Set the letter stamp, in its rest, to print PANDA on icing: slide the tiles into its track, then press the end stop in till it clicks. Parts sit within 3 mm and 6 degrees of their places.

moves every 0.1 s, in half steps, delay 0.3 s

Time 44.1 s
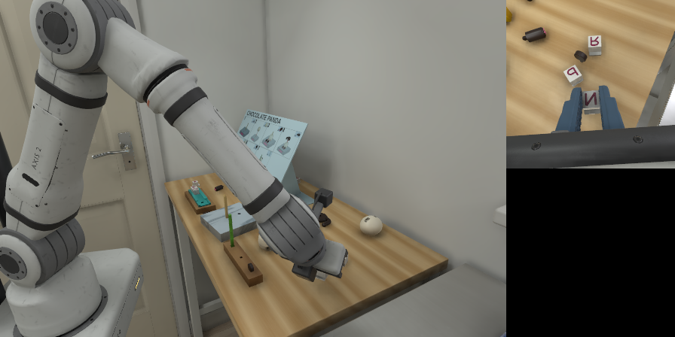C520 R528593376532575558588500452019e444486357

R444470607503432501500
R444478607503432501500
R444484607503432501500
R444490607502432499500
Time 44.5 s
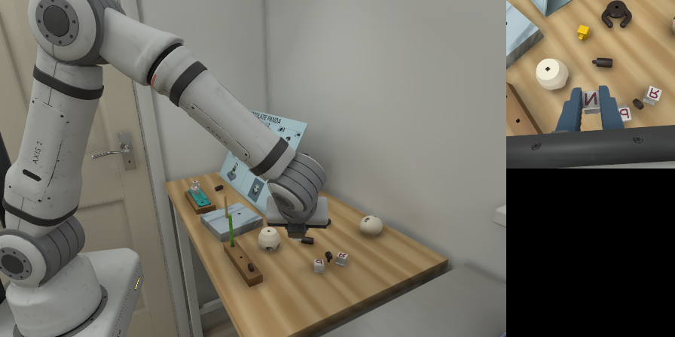C520 R517584397502575566600500497019e442485364

R444496607501434497500
R445498604501434497500
R443500598499434498500
R443504592499434496500
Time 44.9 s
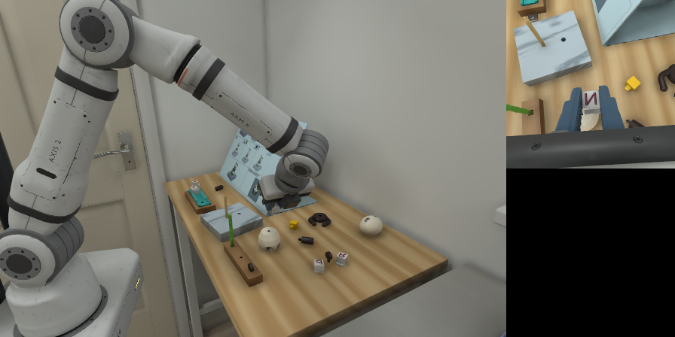C520 R505582419471575560589499545019e446487374

R439506587501434496500
R436508578499434498500
R434510566498436501500
R432514554498436501500
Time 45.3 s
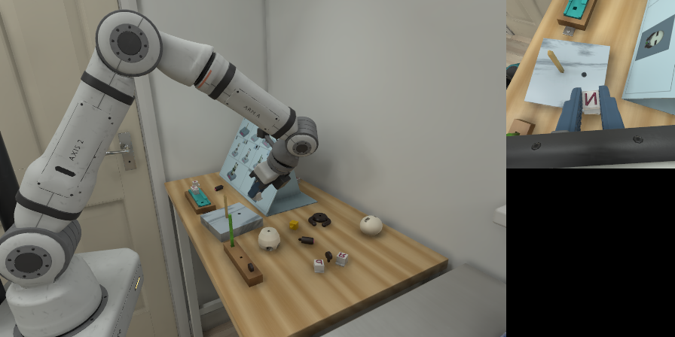C520 R493583439448576539558498582019e449491388

R431516544496434501500
R428524536494434502500
R430528529494436502500
R433534521494438502500
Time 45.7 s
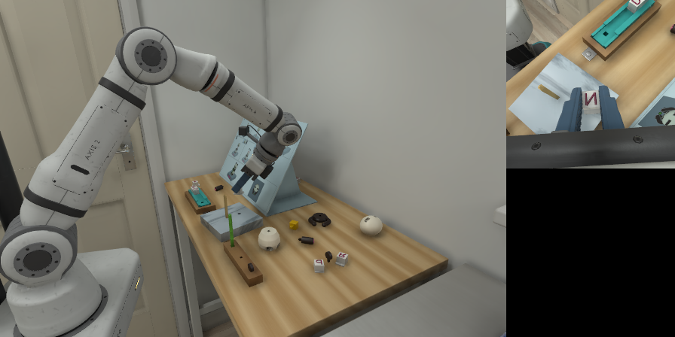C520 R478586451437577508513500599019e448495402

R442534516494444502500
R457530511496458501500
R474520505498474501500
R488508502500488500500
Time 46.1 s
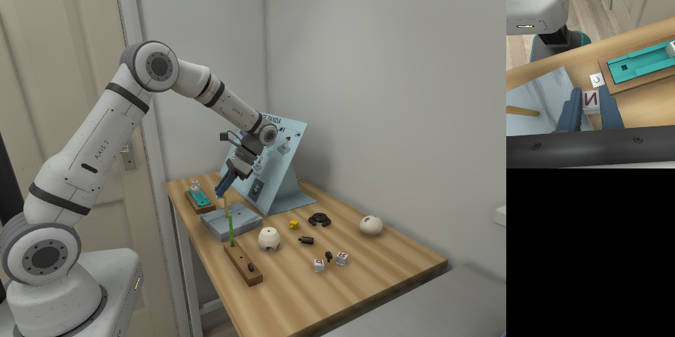C520 R464593457439576476469504595019e444499415

R496502501
hold
hold
R494502496503500501500
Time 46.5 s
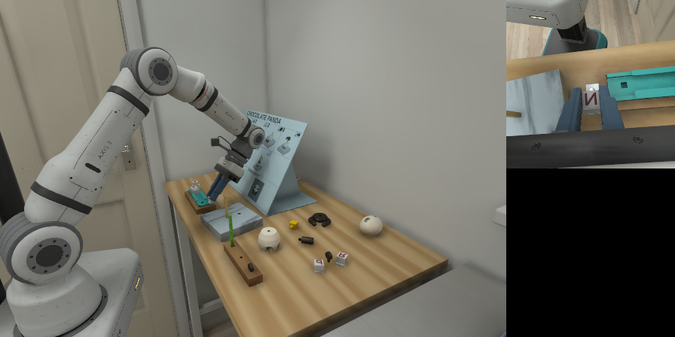C520 R461595458442575468457505590019e443501419

R488506489505500502500
R482510485505500502500
R480512486505500502500
R480510498
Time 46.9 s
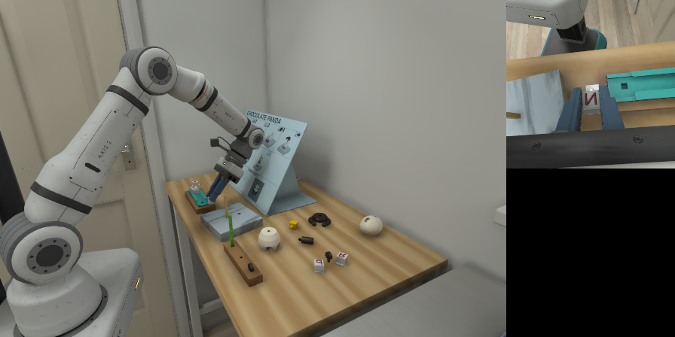C520 R460596456442575470457503590019e442500418

R484506510
R487504517
R490502519
R490500519
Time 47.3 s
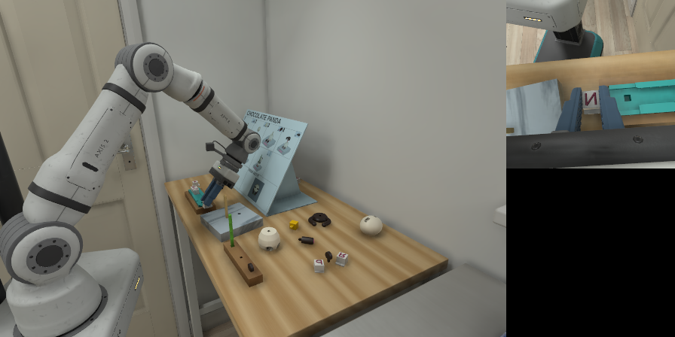C520 R456598456441576471457501590019e441499417

R490502519
R490504520
R489504523
R487502528503500501500
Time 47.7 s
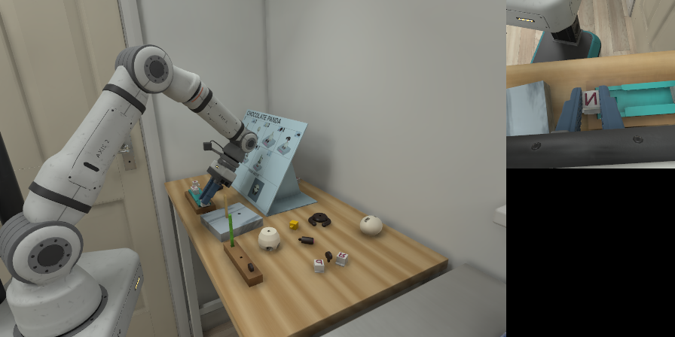C520 R454599460441576471457501590019e440500419

R483502536
R480502541
R480500541
R482500534
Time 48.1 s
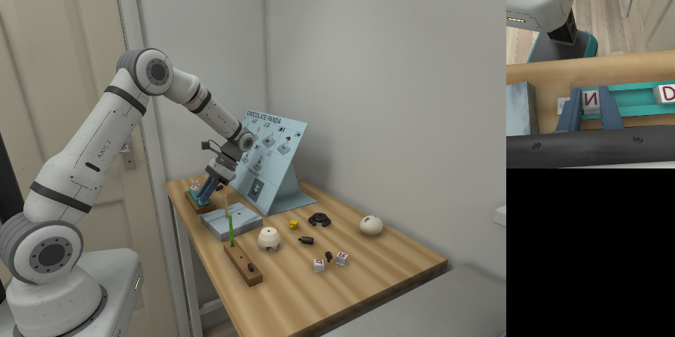C520 R451599466441575472457500590019e439501422

R487500524
R493500511
hold
hold
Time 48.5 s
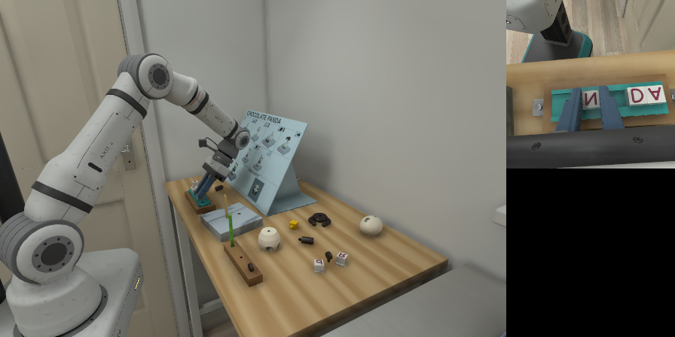C520 R448599473441575472457500590019e438503426

R500500500500500500517
hold
hold
hold
R500498500
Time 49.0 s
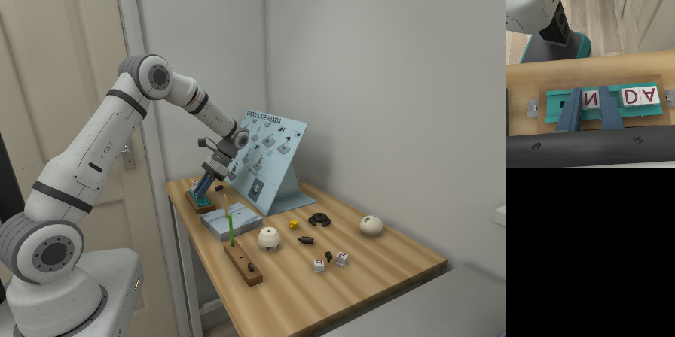C520 R447599473441575472457499590026e438504426

R500484500
R500468500500496500500
R499460503501482497500
R496460506503464497500
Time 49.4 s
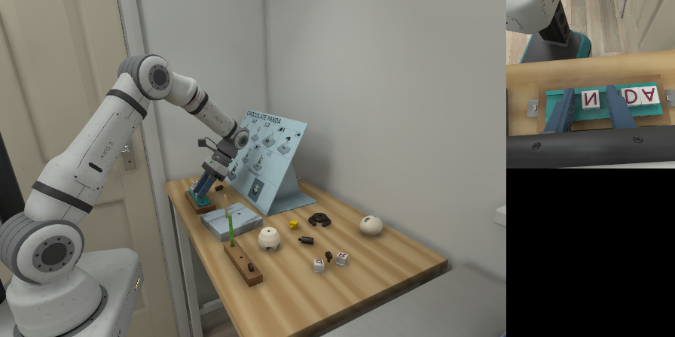C520 R447599473440575472457500590036e437503426

R493464511503448497500
R490470514505440496500
R490480519505436496500
R490486520507434495500
